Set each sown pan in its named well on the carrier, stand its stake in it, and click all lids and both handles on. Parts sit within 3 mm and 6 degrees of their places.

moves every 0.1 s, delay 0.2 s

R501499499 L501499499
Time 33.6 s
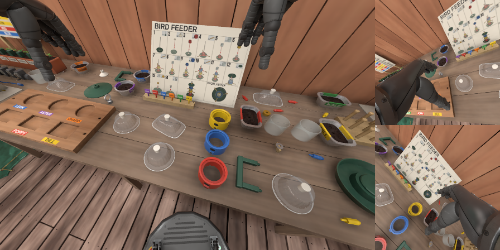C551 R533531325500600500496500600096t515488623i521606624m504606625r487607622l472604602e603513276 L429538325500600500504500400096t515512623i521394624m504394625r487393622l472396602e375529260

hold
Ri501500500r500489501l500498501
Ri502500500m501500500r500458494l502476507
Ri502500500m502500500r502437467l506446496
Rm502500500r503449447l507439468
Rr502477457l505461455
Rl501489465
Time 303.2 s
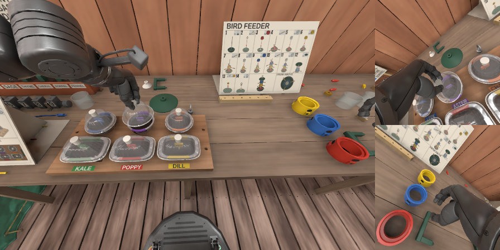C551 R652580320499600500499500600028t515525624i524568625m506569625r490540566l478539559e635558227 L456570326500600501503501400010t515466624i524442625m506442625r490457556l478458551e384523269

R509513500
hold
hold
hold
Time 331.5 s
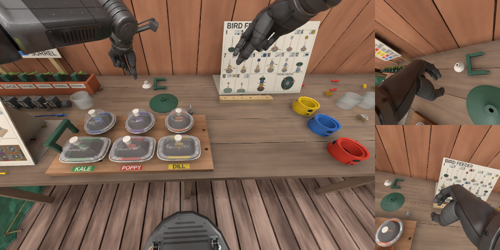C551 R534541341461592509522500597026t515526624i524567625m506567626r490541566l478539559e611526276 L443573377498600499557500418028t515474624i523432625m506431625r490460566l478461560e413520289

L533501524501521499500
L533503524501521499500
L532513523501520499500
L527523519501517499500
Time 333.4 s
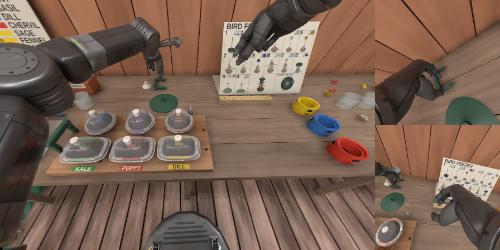C551 R534541341461592509522500597026t515526624i524567625m506567626r490541566l478539559e611526276 L466586394500600500512500401028t515474624i523432625m506431625r490460566l478461560e429537300

hold
hold
L498509498
L497519499500499500500
L496528499
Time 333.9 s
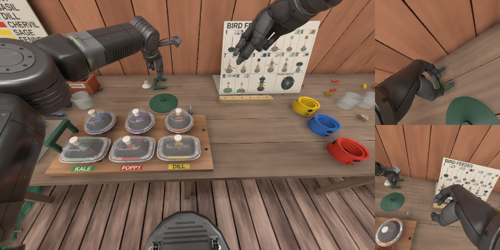C551 R534541341461592509522500597026t515526624i524567625m506567626r490541566l478539559e611526276 L466585394500600500512500401028t515474624i523432625m506431625r490460566l478461560e429535300

L497528499t500498500i500502500m500503500
L498526498t500496499i500501500m500502499
L499521499t501488497i500505499m500506498r500500498l501500498
L499512499t500498500i500501500m500501500r500500501l501500500
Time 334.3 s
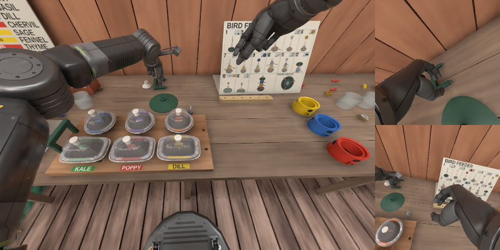C551 R534541341461592509522500597026t515526624i524567625m506567626r490541566l478539559e611526276 L465594394500600500513500401027t515474624i523432625m506432625r490460566l478461560e428539301

Lt501492498i500504499m500504499r500500499l500500499
Lt499505502i500499501m500498501r500500501l500500501
Lt499502501i500500501m500501501
Lt499500501i500502501m500503501r500500501
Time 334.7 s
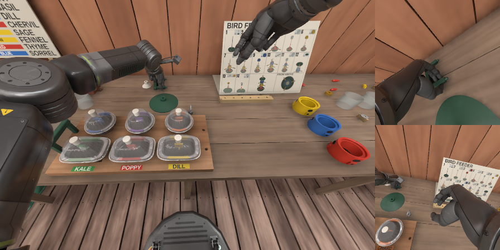C551 R534541341461592509522500597026t515526624i524567625m506567626r490541566l478539559e611526276 L465600394500600500513500401017t515468624i523436625m506436625r490460565l479461559e427542301

Lt500497500i500504500
Lt500496500i500506500m500505500
Lt500497500i500506500m500505500
Lt500501500i500506500m500501500
Lt500495499i500503499m500502499
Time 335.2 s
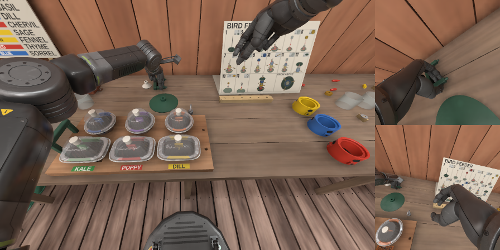C551 R534541341461592509522500597026t515526624i524567625m506567626r490541566l478539559e611526276 L465600394500600500513500401013t515467624i523439626m507439625r490460566l479461560e427542301

L500500498t502485495i499506497m499506497r500499498l500500498
Lt503475491i498509496m499511495r500500497
Lt503475489i498511495m499512494l501500497
Lt503476490i498512495r500500497
